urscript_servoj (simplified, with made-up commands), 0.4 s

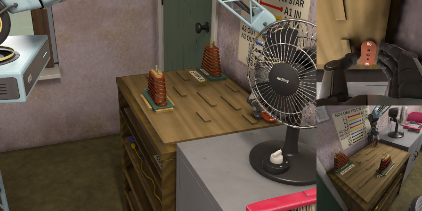R joints -23 69 -21 63 26 51 -13, 902 182 37, 2 0 -100, 98 19 2, 49, tips 0 -37 176, 30 36 178, 0 35 178, -30 35 178. Torso joints 646. Camera 443 -1026 642, 6 90 -42, 100 -7 -1
servoj([-0.3959, 1.2058, -0.3684, 1.1001, 0.4476, 0.8916, -0.2225])
rq_move(173)
set_thumb([0.000, -0.037, 0.176])
set_index([0.030, 0.036, 0.178])
set_middle([0.000, 0.035, 0.178])
set_ring([-0.030, 0.035, 0.178])
set_torso([0.646])

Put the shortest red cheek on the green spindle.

servoj([-0.3938, 1.2137, -0.3674, 1.0880, 0.4471, 0.8941, -0.2199])
rq_move(178)
set_thumb([0.000, -0.036, 0.176])
set_index([0.030, 0.033, 0.178])
set_middle([0.000, 0.033, 0.178])
set_ring([-0.030, 0.034, 0.178])
